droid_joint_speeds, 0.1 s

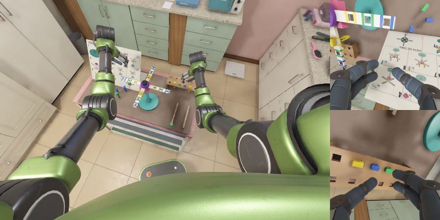R joints 9 27 69 -18 -85 -94, 667 -298 146, 18 36 -92, 1 93 36, 26, tips 0 -22 145, 12 21 147, -12 21 147. L joints -9 47 59 -19 -85 -108, 771 103 295, 8 -35 -93, 50 82 -26, 23, tips 0 21 146, 12 -19 147, -12 -19 147. Torso joints 750. Base. Camera 97 -14 934, 43 -10 -90, -22 -98 0

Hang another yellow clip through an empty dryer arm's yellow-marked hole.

[-0.02, -0.04, 0.03, -0.08, 0.27, -0.64, 0.80, 0.000, 0.000, 0.000, 0.000, 0.000, 0.000, 0.000, 0.000, 0.000, 0.00, 0.00, 0.00, 0.00, 0.00, 0.00, 0.82, 0.000, 0.000, 0.000, 0.000, 0.000, 0.000, 0.000, 0.000, 0.000, 0.000, 0.000, 0.000, 0.00]
